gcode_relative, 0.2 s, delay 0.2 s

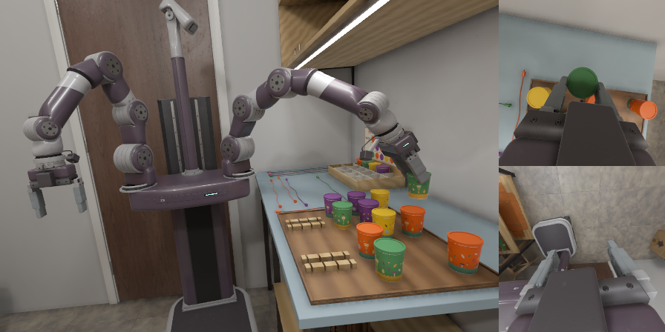R 275 -340 129, 0 0 -100, 0 -100 0, 94. L 432 626 149, 9 52 -85, 99 -15 1, 54. Base. Camera 1031 80 347, -97 15 -20, 17 98 -8

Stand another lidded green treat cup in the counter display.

T1 G91 G1 X0.0 Y0.3 Z0.1
T2 G91 G1 X-43.1 Y22.6 Z-2.3 A0.1 B0.3 C5.2 S52.4
